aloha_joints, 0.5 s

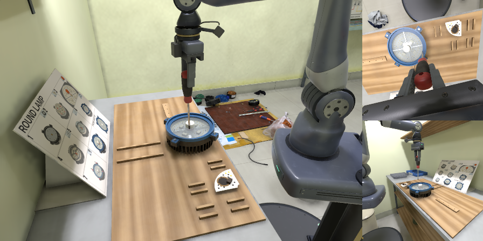R joints -6 18 79 0 83 -23, 472 43 278, 0 1 -100, -48 88 0, 31. Torso joints 501. Camera 384 696 545, 15 -84 -52, -99 -16 -2
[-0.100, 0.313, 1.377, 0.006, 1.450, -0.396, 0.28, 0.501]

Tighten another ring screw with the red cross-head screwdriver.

[-0.082, 0.239, 1.476, 0.004, 1.431, -1.215, 0.20, 0.501]
